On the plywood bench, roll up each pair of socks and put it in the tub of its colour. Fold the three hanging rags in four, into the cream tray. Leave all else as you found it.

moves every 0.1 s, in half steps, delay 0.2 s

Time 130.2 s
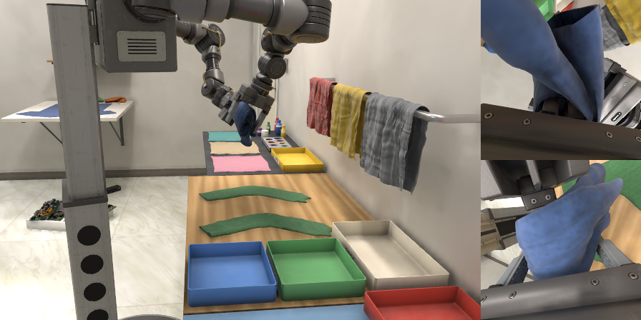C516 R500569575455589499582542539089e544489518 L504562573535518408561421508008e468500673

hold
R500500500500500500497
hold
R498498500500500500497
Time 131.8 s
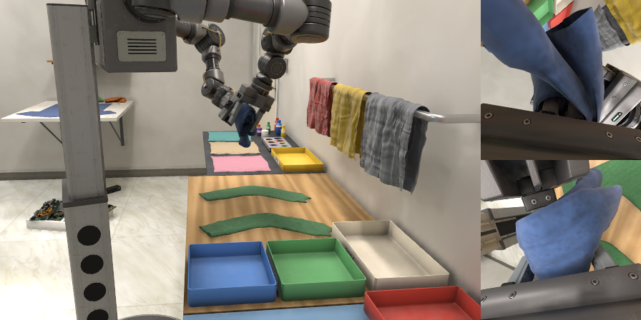C516 R500569575455589499582542539066e544489518 L504562573535518408561421508008e468500673

hold
R500498500500500500497
hold
R498500500500500500497
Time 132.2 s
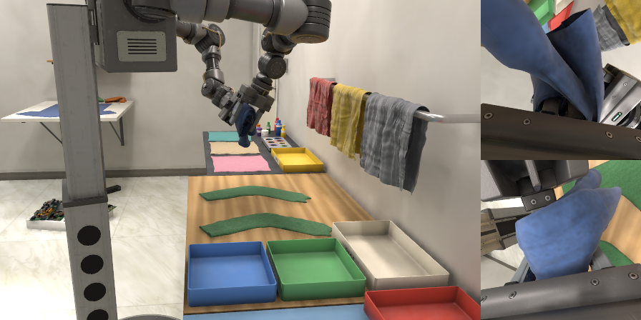C516 R500569575455589499582542539060e544489518 L504562573535518408561421508008e468500673

hold
R500500500500500500497
hold
R500500500500500500497
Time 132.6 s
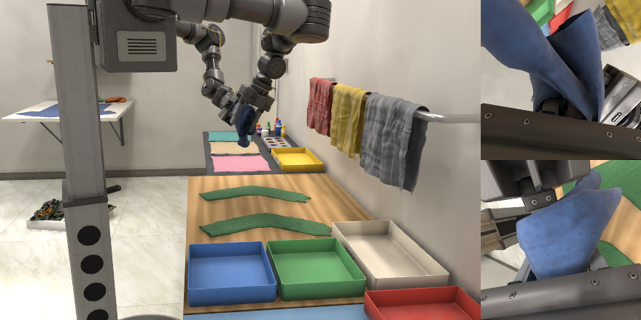C516 R500569575455589499582542539054e544489518 L504562573535518408561421508008e468500673

hold
R500500498500500500497
hold
R500498500500500500497
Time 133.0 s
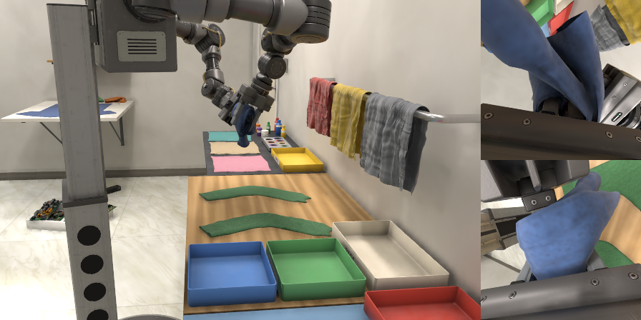C516 R500569575455589499582542539048e544489519 L504562573535518408561421508008e468500673

hold
R498500500500500500497
hold
R500500500500500500497
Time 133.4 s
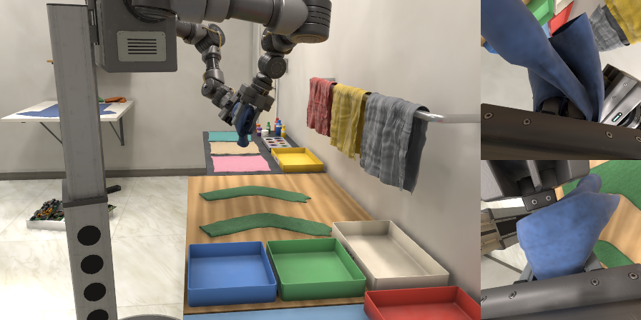C516 R500569575455589499582542539043e544489518 L504562573535518408561421508008e468500673

hold
hold
hold
hold
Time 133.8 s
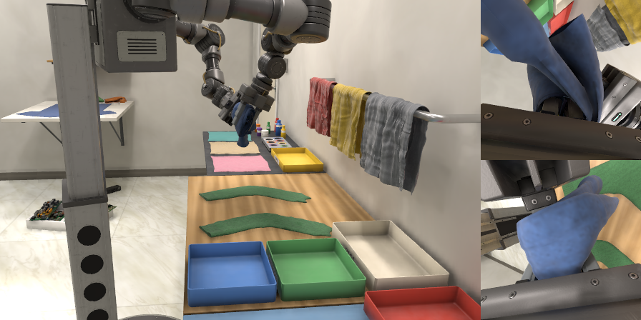C516 R500569575455589499582542539042e544489518 L504562573535518408561421508008e468500673

hold
R500500498
R500500496
R503502492
R503502490
R505502488
R505502486500500500497
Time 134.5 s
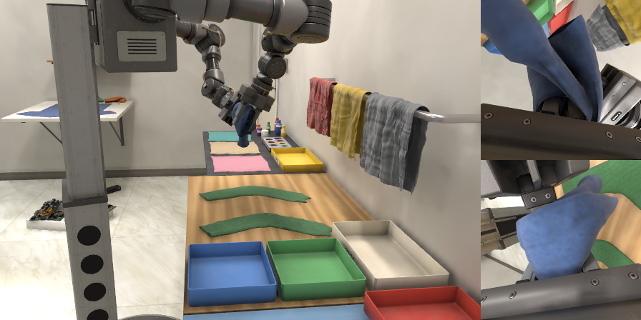C516 R500569574455589499582542539041e544489518 L504562573535518408561421508008e468500673

R505502486500500500496
R503502486
R505502486
R505504486
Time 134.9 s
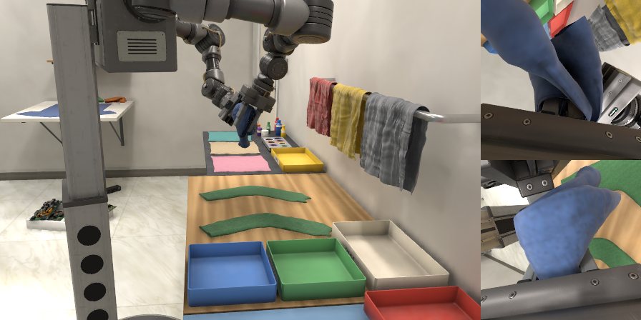C516 R501569572455589499582542539039e544489515 L504562573535518408561421508008e468500673

R505504486
R505502486
R505502488500500500497
R505502490500500500496
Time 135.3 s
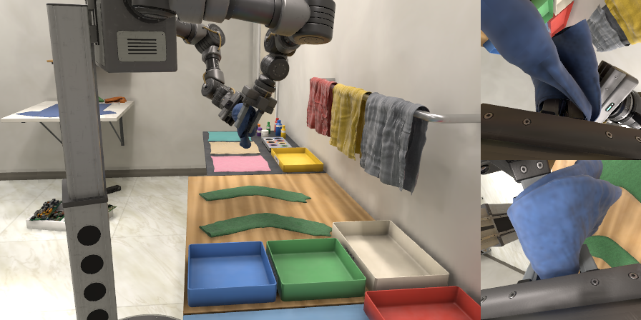C516 R502570569455589499582542539038e545489513 L504562573535518408561421508008e468500673

R503502494500500500508
R500500496500500500497
hold
hold
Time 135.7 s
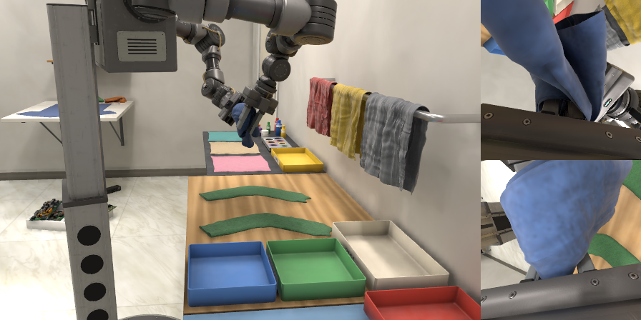C516 R502570568455589499582542539035e545490512 L504562573535518408561421508008e468500673

R500500502500500500497
hold
R500500500500500500497
hold
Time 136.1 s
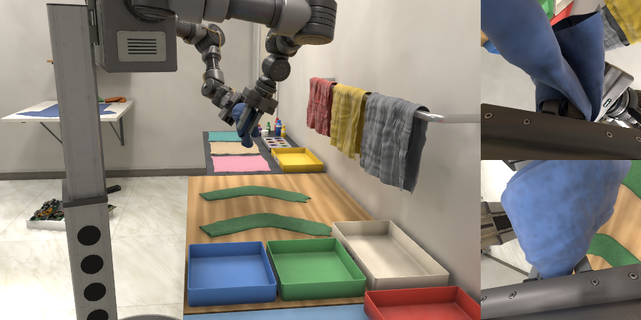C516 R502570568455589499582542539028e545490512 L504562573535518408561421508008e468500673

R500500500500500500497
hold
R500500500500500500497
hold
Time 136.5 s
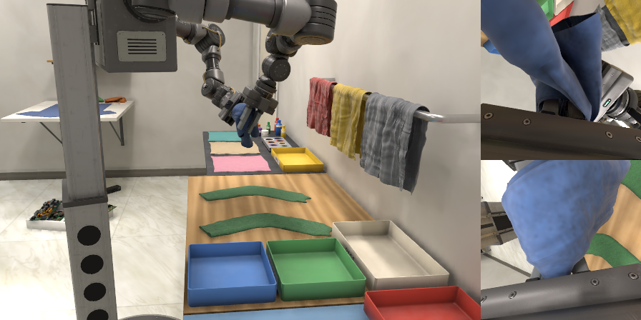C516 R502570568455589499582542539024e545490512 L504562573535518408561421508008e468500673

R500500500500500500497
hold
hold
hold
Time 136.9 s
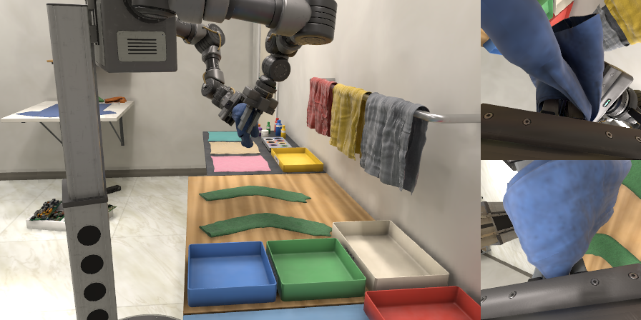C516 R502570568455589499582542539019e545490512 L504562573535518408561421508008e468500673

hold
R498498502500500500490
R494496501500500500490
R494494503500500500494
R494496503500500500494
R496496504500500500494
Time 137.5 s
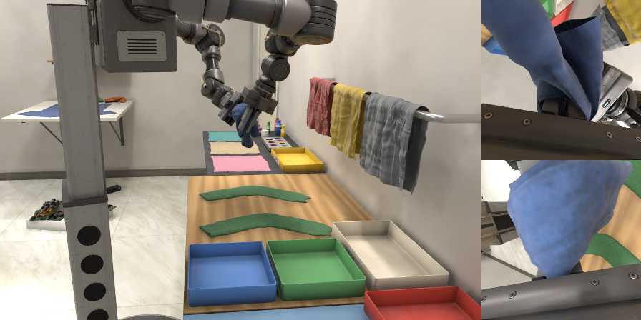C516 R502570568455589499582542539012e545490512 L504562573535518408561421508008e468500674

R496498504502500500495
R498498502502500500495
R498498502502500500495
R498498502500500500500
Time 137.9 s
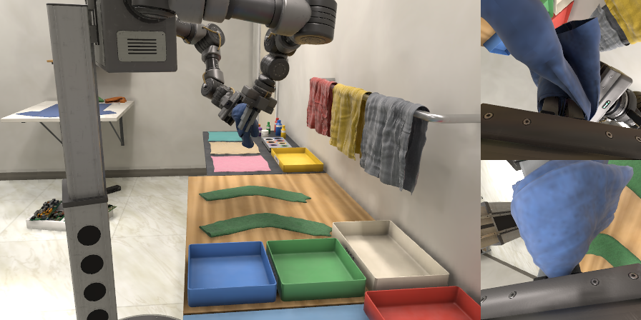C516 R501570568455589499582541539010e545490511 L504562573535518408561421508008e468500674

Re500494504
hold
hold
hold
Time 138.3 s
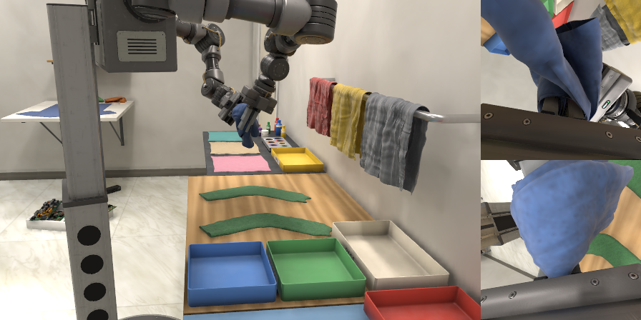C516 R501570568455590499582541539009e545489512 L504562573535518408561421508008e468499674

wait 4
R498500498
R500500496
R501500492
R503502490
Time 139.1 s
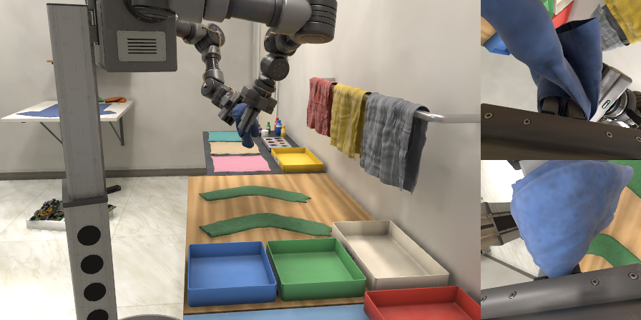C516 R501570568455590499582541539009e546489511 L504562573535518408561421508008e468500674

R503502488
R503502486
R504502484
R506502484
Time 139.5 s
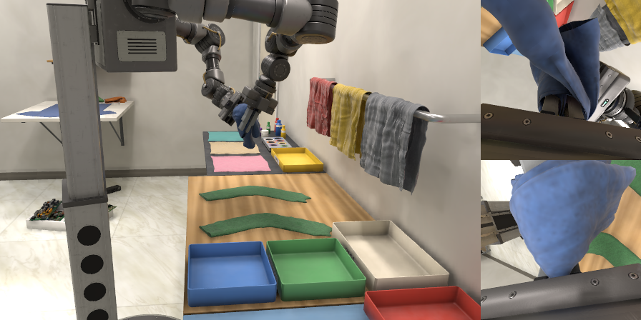C516 R502570566455589499582541539009e546489509 L504562573535518408561421508008e468500673

R505502486
R505502486
R505502486
R505502486
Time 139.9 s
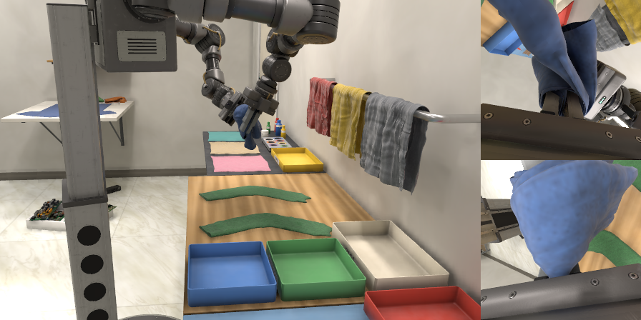C516 R503570563455590499582541539008e546489507 L504562573535518408561421508008e468500673

R503502488
hold
R500500498
hold
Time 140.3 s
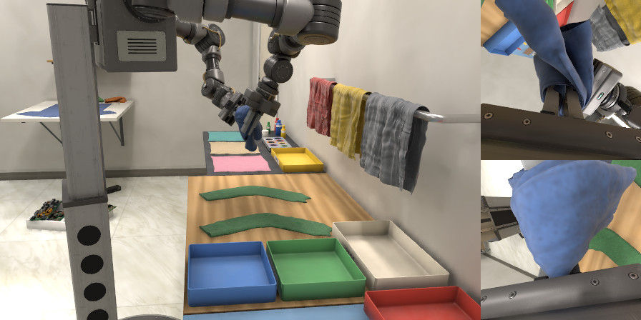C516 R503571561455589499582541539008e547489505 L504562573535518408561421508008e468500673

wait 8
R502500496
R503500492
R503502488
R505502486
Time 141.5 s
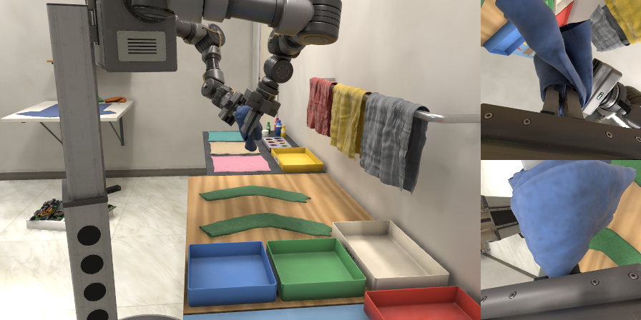C516 R504571561455589499582541539008e547489505 L504562573535518408561421508008e468500673

R506504484
R506502484
R506504482
R508502483
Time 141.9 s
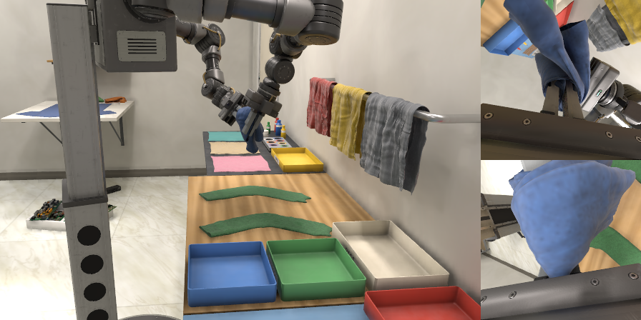C516 R505571559455589499582541539008e547490502 L504562573535518408561421508008e468500673

R506504482
R506502484
R506504482
R508502481
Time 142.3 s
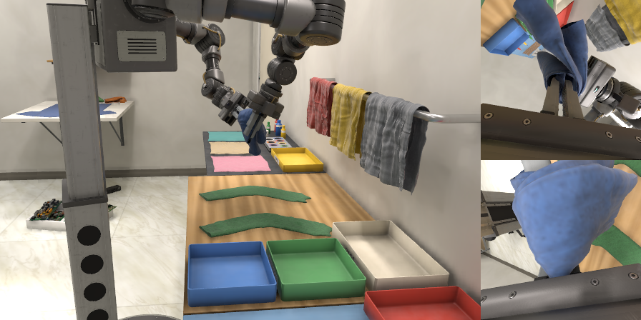C516 R506572555455589499582541539008e547490499 L504562573535518408561421508008e468500673

R508504481
R508504481
R508504479
R508504479e502492480
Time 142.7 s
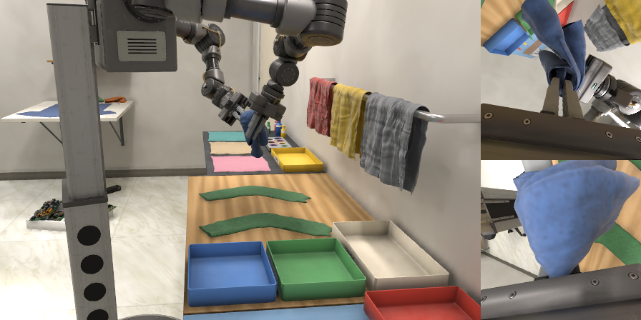C516 R507573552455589499582541539008e548490496 L504562573535518408561421508007e468500673

R508504479
R508504477
R506502478
R506502480
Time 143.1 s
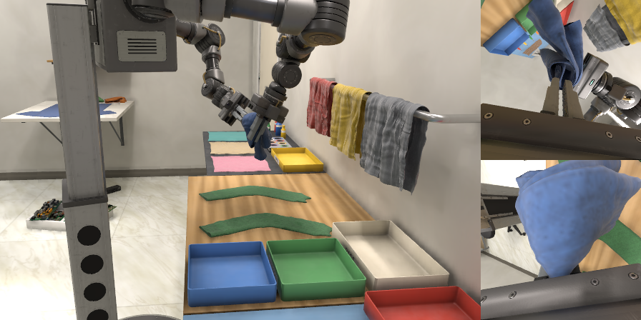C516 R509574548455589499582541539008e548489491 L504562573535518408561421508007e468500673

R505502486
R505502490
hold
hold
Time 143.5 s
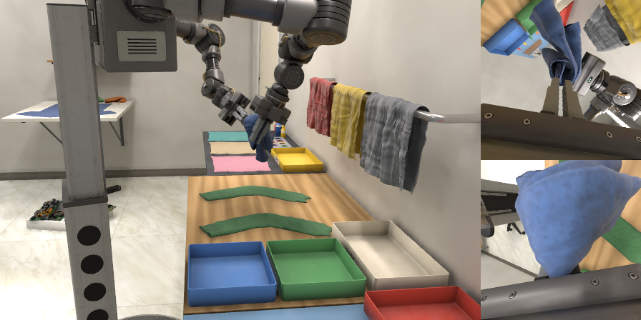C516 R510574545455589499582541539008e548489489 L504562573535518408561421508007e468500673

hold
hold
hold
hold
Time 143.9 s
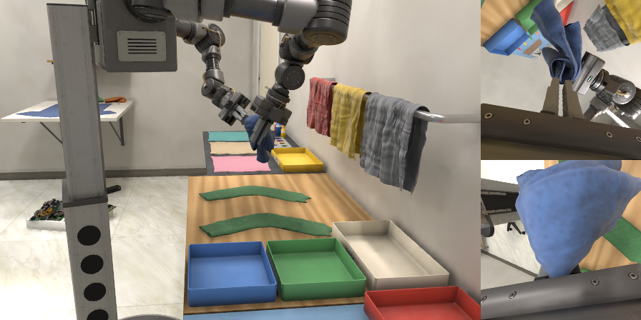C516 R510574544455589499582541539008e548489488 L504562573535518408561421508007e468500673

hold
hold
hold
hold
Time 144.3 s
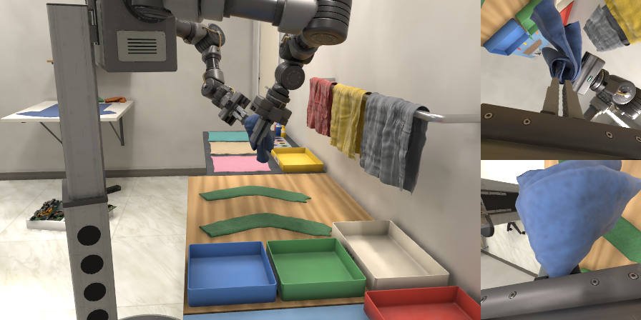C516 R510574544455589499582541539008e548489488 L504562573535518408561421508007e468500673

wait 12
R500502484500502496500
R499504466501504492500
R498508441501506486500
R497510425502506484500
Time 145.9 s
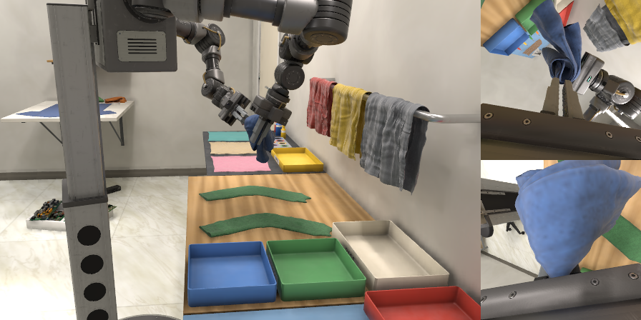C516 R510575542457590500584539538008e548489485 L504562573535518408561421508007e468500673

R494514417500508482500
R494516415500510480500
R492516417500510480500
R492516419500508480500
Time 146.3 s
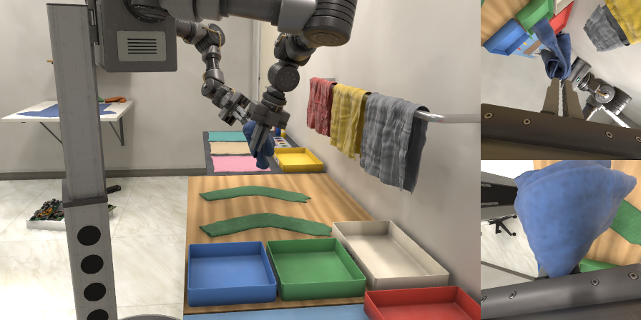C516 R509577527468595502590529533008e546490471 L504562573535518408561421508007e468500673

R492518419500508480500e477504427
R490518419500508478500e475504427
R488520418500510478500e471508427
R486520416500510478500
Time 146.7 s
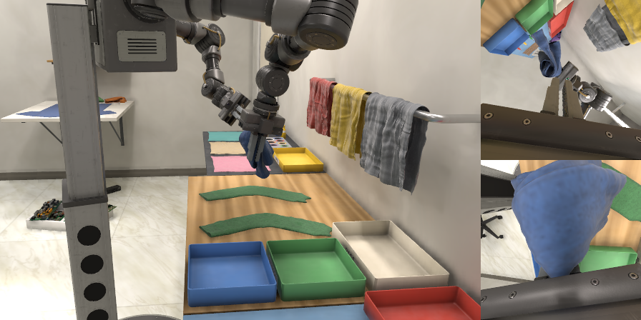C516 R508580511482598504595517528008e541491456 L504562573535518408561421508007e468500673

R486520418498508480500
R484520418498506480500
R481522422496504480500
R479522422496504480500
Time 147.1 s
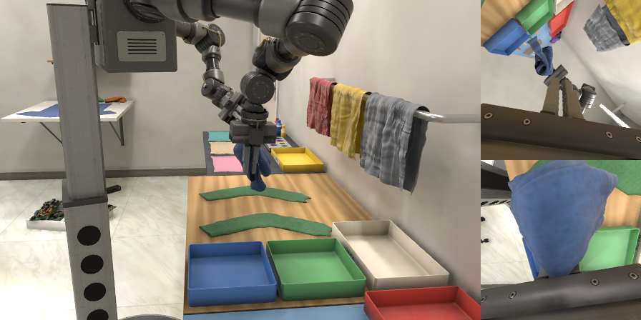C516 R505584496495600504597503523008e534494442 L504562573535518408561421508007e468500673

R477522423496504482500
R475524423498504482500
R471526423498504482500
R471528425498506480500
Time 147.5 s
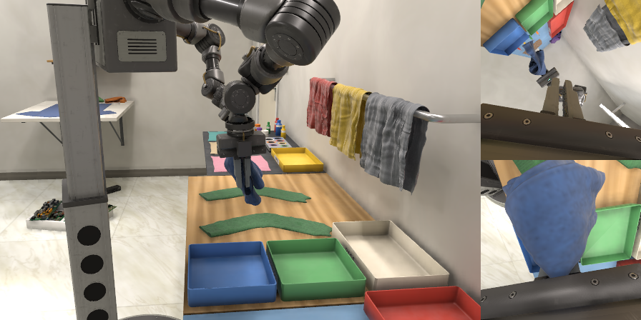C516 R501589481508600502598492520008e523497429 L504562573535518408561421508007e468500673

R476522435498504482500
R483518450499504486500
R488516463499502488500
R489516469501502488500 L500500502
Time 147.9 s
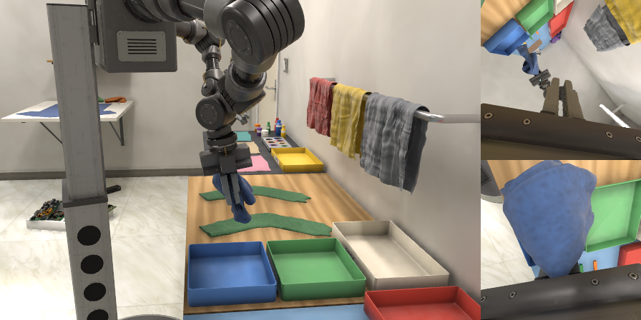C516 R496594468519598499597482517008e505494412 L504562573535518408561421508007e468500673

R491516467499502488500
R493516465499502488500e459518484
R493520465499502486500
R492528463499504486500
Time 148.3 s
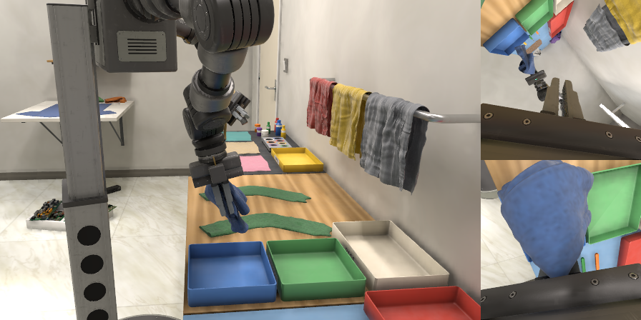C516 R493597462525597497596475516008e496494406 L504562573535518408561421508007e468500673

R488540455500504484500
R486556454499502486500
R484568458
R487568469
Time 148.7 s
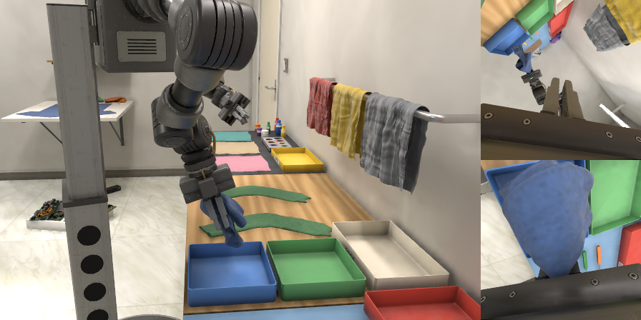C516 R490604453533594495593468515008e490502406 L504562573535518408561421508007e468500673

R490558477
R493538487
R496518496
hold
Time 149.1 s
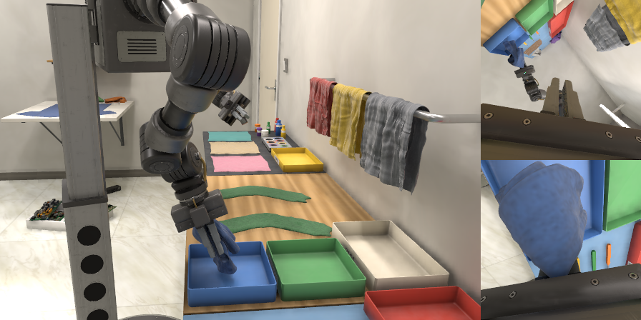C516 R488615448535594496593466515008e489508408 L504562573535518408561421508007e468500673

hold
hold
hold
hold
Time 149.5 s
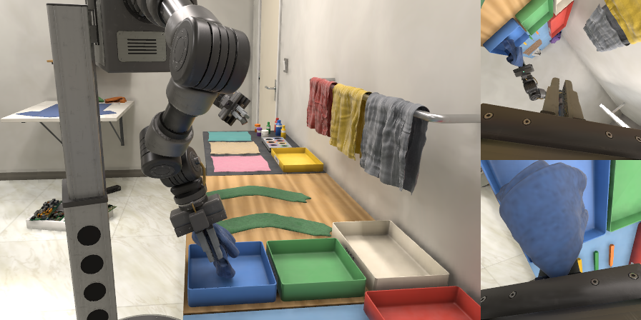C516 R488616447535594496593466514008e489508408 L504562573535518408561421508007e468500673

hold
hold
hold
hold
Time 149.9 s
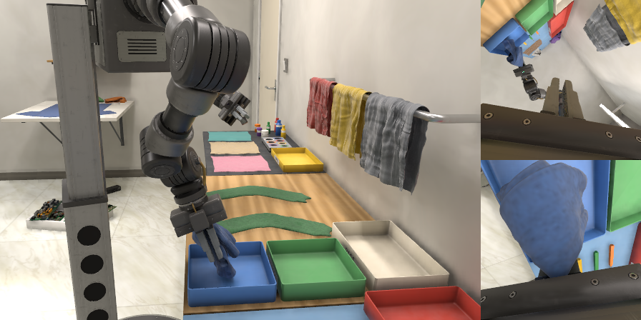C516 R488616447535594496593466514008e489508408 L504562573535518408561421508007e468500673

hold
hold
hold
hold
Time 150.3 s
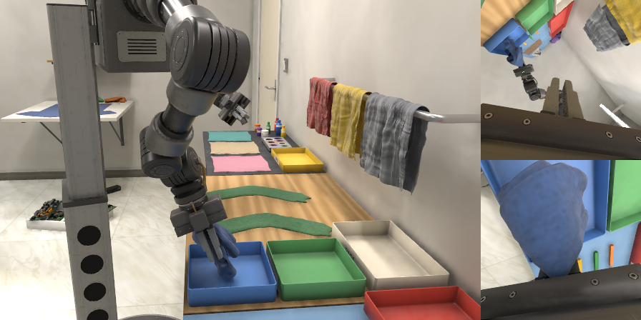C516 R488616447535594496593466515008e489508408 L504562573535518408561421508007e468500673

hold
hold
R502504500
R504510502
R508516503
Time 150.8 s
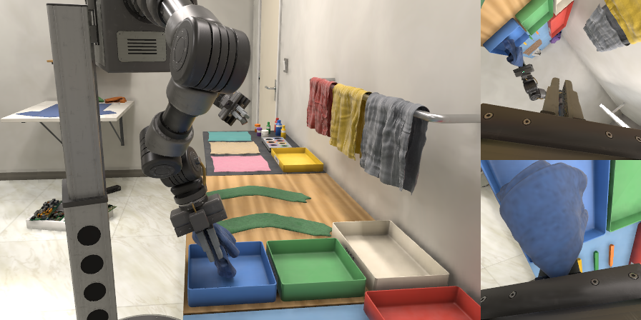C516 R488616447535594496593466515008e489508408 L504562573535518408561421508007e468500673

R510520501
R512524501
R512524503
R512524503
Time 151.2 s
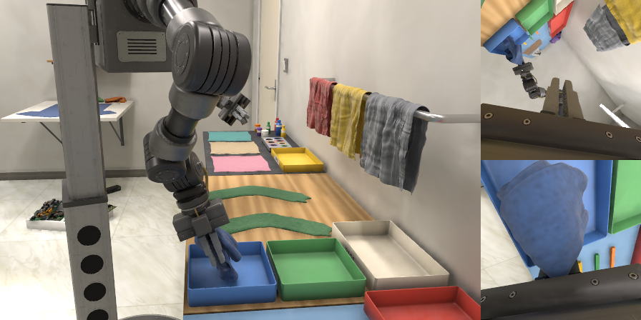C516 R490620448535594496593466514008e489510409 L504562573535518408561421508007e468500673

R512522501
R512522501
R512522501
R512522503
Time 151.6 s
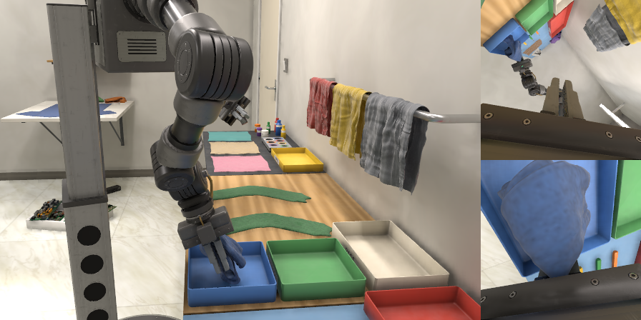C516 R492624448535594496593466515008e490512410 L504562573535518408561421508007e468500673

R514522501
R516520502
R520516502
R522512504
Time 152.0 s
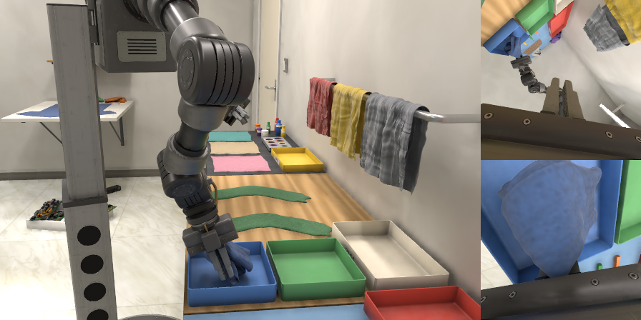C516 R494628448535594496593466515008e491514411 L504562573535518408561421508007e468500673

R524510504
R524508502
R526506503
R526506503
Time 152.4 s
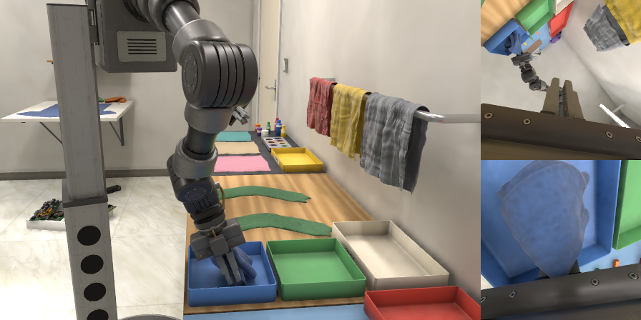C516 R499631449535594496593466514008e492515413 L504562573535518408561421508007e468500673

R526504503
R528504505
R528502505
R526502504
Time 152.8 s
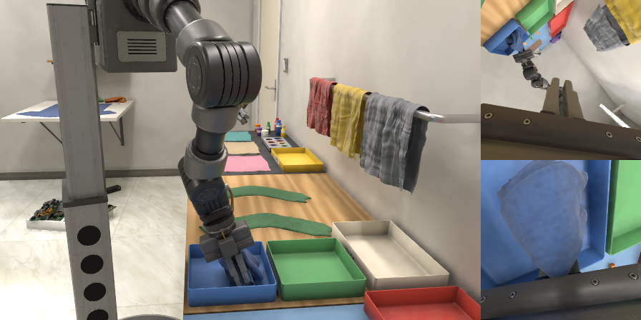C516 R504632449535594496593466515008e494515413 L504562573535518408561421508007e468500673

R524500502
R522500502
R516500502
R508500501
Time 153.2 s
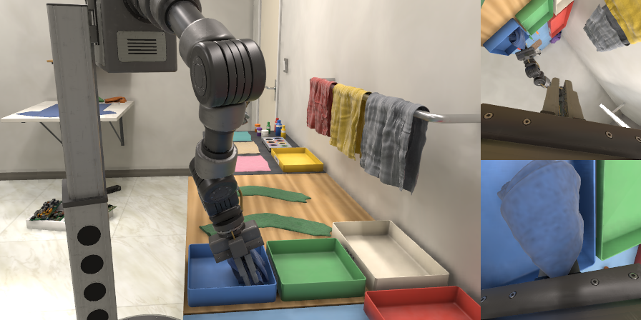C516 R509632450535594496593466515008e496514414 L504562573535518408561421508007e468500673

hold
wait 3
R498504502
R496508502
R494510499
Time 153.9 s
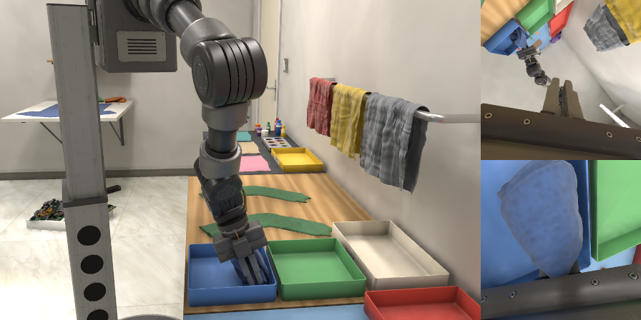C516 R510632450535594496593466515008e496514414 L504562573535518408561421508007e468500673

R496510498500502500510
R496506498500502500506
hold
hold
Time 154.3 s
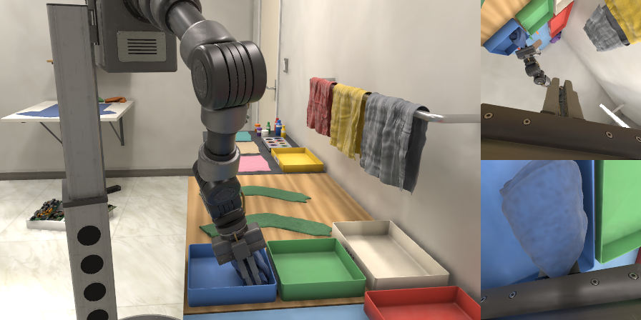C516 R509634450535594496593466514015e496516415 L504562573535518408561421508007e468500673

R500500500500500498508
R498500500
R496500500500500500516
R494500499
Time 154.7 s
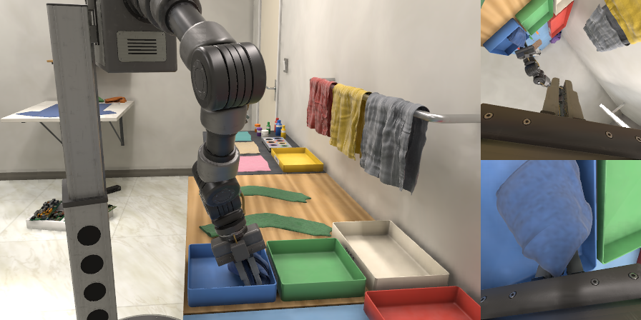C516 R509635450535594496593466514020e495516414 L504562573535518408561421508007e468500673

R494502499500500500506
R492500499
R492500497
R495498493
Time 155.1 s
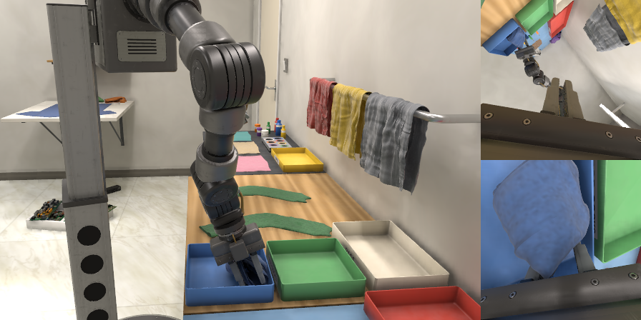C516 R508634450535594496593466514035e495516414 L504562573535518408561421508007e468500673

R499496488
R502490484
R498482482
R494472483
